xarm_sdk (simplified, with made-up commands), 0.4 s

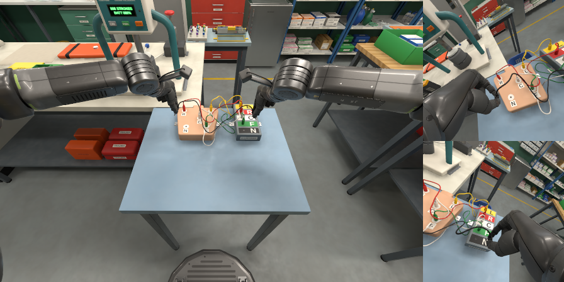R 545 -152 158, 4 16 -99, 99 -16 1, 1, tips 16 35 124, 16 57 126, 6 45 64, -10 43 57, -22 42 52. L 565 126 160, 3 -16 -99, -100 -9 -2, 0, tips 15 -37 124, 16 -58 126, 7 -45 64, -10 -43 56, -22 -42 51. Base. Head 0 49. Camera 75 0 558, 65 0 -76, 0 -100 0
right.set_servo_cartesian([544.9, -151.7, 158.2, 179.3, -9.4, 80.7])
right.set_gripper_position(5)
right.move_thumb(15.5, 35.1, 124.2)
right.move_index(15.9, 56.6, 126.2)
right.move_middle(6.3, 44.7, 64.1)
right.move_ring(-9.9, 42.9, 56.8)
right.move_little(-21.8, 41.5, 51.5)
left.set_servo_cartesian([564.8, 126.3, 159.9, -179.1, -9.4, -85.2])
left.set_gripper_position(0)
left.move_thumb(15.2, -36.8, 124.5)
left.move_index(16.0, -57.8, 126.2)
left.move_middle(6.6, -44.6, 63.6)
left.move_ring(-10.2, -43.2, 56.1)
left.move_little(-22.1, -41.9, 51.1)
base.move(0.0, 0.0, 0.0)
head.move(0.0, 49.1)

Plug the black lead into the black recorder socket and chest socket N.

right.set_servo_cartesian([567.4, -138.6, 108.7, 180.1, -27.5, 78.6])
right.set_gripper_position(0)
right.move_thumb(17.5, 50.1, 119.1)
right.move_index(19.0, 40.6, 120.2)
right.move_middle(6.3, 44.7, 63.5)
right.move_ring(-9.9, 43.0, 55.6)
right.move_little(-21.5, 41.7, 51.2)
left.set_servo_cartesian([589.2, 110.4, 111.1, -179.3, -27.3, -83.7])
left.set_gripper_position(2)
left.move_thumb(17.2, -52.8, 119.5)
left.move_index(18.7, -41.0, 120.3)
left.move_middle(6.6, -45.6, 62.6)
left.move_ring(-10.3, -43.5, 55.8)
left.move_little(-21.8, -42.1, 51.0)
base.move(0.0, 0.1, 0.0)
head.move(-0.1, 49.0)
